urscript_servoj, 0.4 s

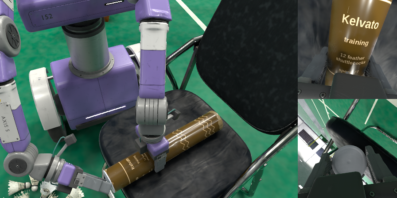R joints 21 104 -15 39 -97 -56 153, 591 -108 439, 44 77 -46, -60 -13 -79, 67. L joints -3 98 0 42 -29 45 -54, 561 49 438, 0 1 -100, -98 -18 0, 68. Torso joints 43. Camera 933 -110 1161, -61 25 -75, 38 93 0
servoj([0.3632, 1.8068, -0.2589, 0.6869, -1.6937, -0.9755, 2.6663]) # right
rq_move(73) # right
servoj([-0.0546, 1.7183, 0.0000, 0.7247, -0.5142, 0.7887, -0.9510]) # left
rq_move(70) # left
set_torso([0.043])

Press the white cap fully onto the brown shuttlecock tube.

servoj([0.3684, 1.8123, -0.2533, 0.6825, -1.6856, -0.9749, 2.6692]) # right
rq_move(33) # right
servoj([-0.0484, 1.7142, 0.0046, 0.7340, -0.5123, 0.7778, -0.9554]) # left
rq_move(32) # left
